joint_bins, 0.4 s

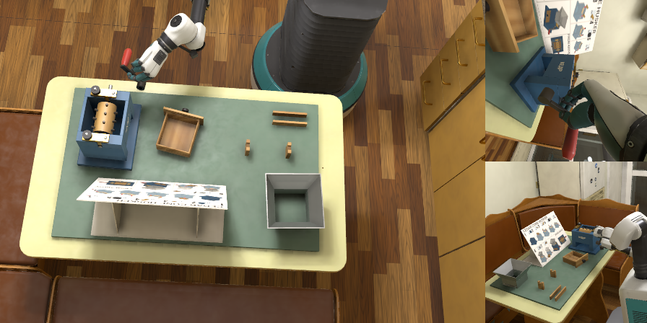R joints 18 67 87 12 -52 2, 514 -721 169, 5 -80 -60, 99 -6 15, 1, tips 15 38 124, 24 54 125, 7 54 126, -10 43 56, -22 42 51. Torso joints 200. Base. Camera 1401 -451 1817, -35 6 -94, -5 100 8

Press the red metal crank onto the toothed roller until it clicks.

133 132 92 116 160 85 0 128 128 128 128 128 128 128 128 128 128 128 128 128 128 128 128 128 128 128
